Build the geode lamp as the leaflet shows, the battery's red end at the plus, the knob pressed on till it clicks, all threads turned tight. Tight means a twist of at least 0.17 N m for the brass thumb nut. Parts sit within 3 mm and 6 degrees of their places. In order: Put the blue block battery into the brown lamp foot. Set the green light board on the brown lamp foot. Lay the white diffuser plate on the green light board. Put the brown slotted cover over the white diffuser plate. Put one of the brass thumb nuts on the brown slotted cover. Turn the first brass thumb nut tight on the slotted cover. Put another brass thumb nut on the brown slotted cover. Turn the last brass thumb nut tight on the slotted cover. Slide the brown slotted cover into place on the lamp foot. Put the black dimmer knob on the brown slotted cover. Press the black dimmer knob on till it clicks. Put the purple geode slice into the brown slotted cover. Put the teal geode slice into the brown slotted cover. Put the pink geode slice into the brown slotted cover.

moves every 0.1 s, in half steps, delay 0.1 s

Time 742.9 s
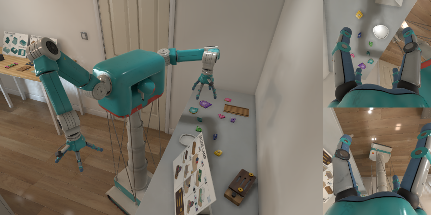C535 R410682413501600501465500594126t500427623i596500609m500572623r405500610e383575454 L564654516500600500437500422126t500573623i573500623m500427623r427500623e581620584

Lt500512494i512500494m500488494r488500494
Lt500523485i523500485m500477485r477500485
Lt500526479i527500479m500473479r473500479
Lt500520482i521500481m500479481r479500481
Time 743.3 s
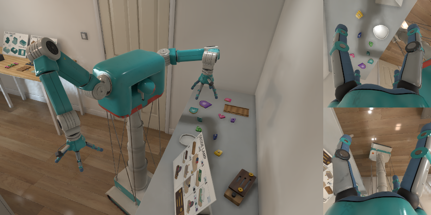C535 R410682413501600501465500594126t500427623i596500609m500572623r405500610e383575454 L564654516500600500437500422126t500585617i584500618m500416618r416500618e581620584

Li512500488m500488488r488500488
hold
hold
hold
